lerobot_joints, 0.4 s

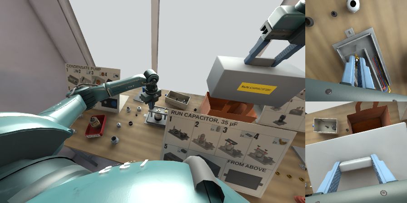R joints 123 37 -94 89 -76 93 45, 512 -169 1293, 30 4 -95, 12 -99 0, 59. L joints 62 36 -67 87 -113 94 106, 507 190 954, 0 -1 -100, 86 -51 1, 8. Torso joints 486. Base. Head 21 44. Camera 106 29 1418, 67 26 -69, 36 -93 0
{"right_j1.pos": 123.1, "right_j2.pos": 37.1, "right_j3.pos": -94.5, "right_j4.pos": 88.8, "right_j5.pos": -76.1, "right_j6.pos": 93.5, "right_j7.pos": 45.3, "right_grip.pos": 54, "left_j1.pos": 62.1, "left_j2.pos": 35.6, "left_j3.pos": -66.7, "left_j4.pos": 87.5, "left_j5.pos": -112.6, "left_j6.pos": 94.3, "left_j7.pos": 105.9, "left_grip.pos": 7, "t1.pos": 485.9, "forward.pos": 0.0, "left.pos": 0.0, "turn_left.pos": 0.0, "pan.pos": 20.9, "tilt.pos": 44.0}

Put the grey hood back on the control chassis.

{"right_j1.pos": 123.2, "right_j2.pos": 37.1, "right_j3.pos": -94.5, "right_j4.pos": 88.8, "right_j5.pos": -76.1, "right_j6.pos": 93.5, "right_j7.pos": 45.3, "right_grip.pos": 45, "left_j1.pos": 64.3, "left_j2.pos": 36.5, "left_j3.pos": -70.2, "left_j4.pos": 87.7, "left_j5.pos": -110.6, "left_j6.pos": 92.2, "left_j7.pos": 71.6, "left_grip.pos": 8, "t1.pos": 485.9, "forward.pos": 0.0, "left.pos": 0.0, "turn_left.pos": 0.0, "pan.pos": 20.9, "tilt.pos": 44.0}
